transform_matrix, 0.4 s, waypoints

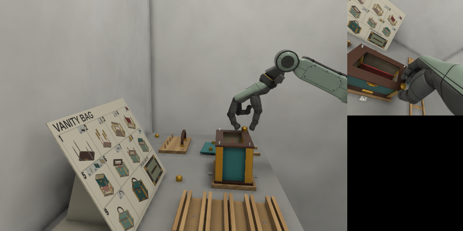R 673 -13 160, 1 0 -100, 97 -23 0, 32, tips 19 30 149, 31 82 150, 8 82 150, -13 48 79. Base. Camera 746 968 373, 19 -97 -18, -98 -19 -1
matrix: 0.227 0.974 0.005 0.673 0.974 -0.227 0.000 -0.013 0.001 0.005 -1.000 0.160; gripper: 0.032; thumb: 0.019 0.030 0.149; index: 0.031 0.082 0.150; middle: 0.008 0.082 0.150; ring: -0.013 0.048 0.079
base: 0.000 0.000 0.000

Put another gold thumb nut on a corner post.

matrix: 0.227 0.974 0.005 0.673 0.974 -0.227 0.000 -0.012 0.001 0.005 -1.000 0.198; gripper: 0.033; thumb: 0.020 0.030 0.149; index: 0.030 0.082 0.150; ring: -0.013 0.048 0.080
